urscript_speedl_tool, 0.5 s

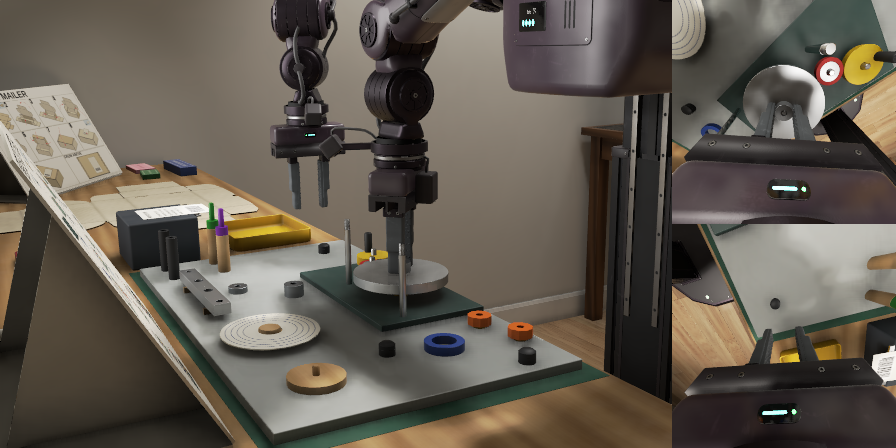R -50 249 1254, 0 100 0, -97 0 -24, 32. L 72 275 974, -1 100 0, 35 0 94, 25. Base. Camera 342, -1 23 97, 100 3 0

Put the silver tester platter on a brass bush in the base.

speedl(in_tool([0.000, 0.000, 0.000, 0.00, 0.00, 0.00]), a=5) # right
rq_move(181) # right
speedl(in_tool([0.000, 0.000, 0.018, 0.00, 0.00, 0.00]), a=5) # left
rq_move(163) # left
set_base([0.000, 0.000, 0.000])
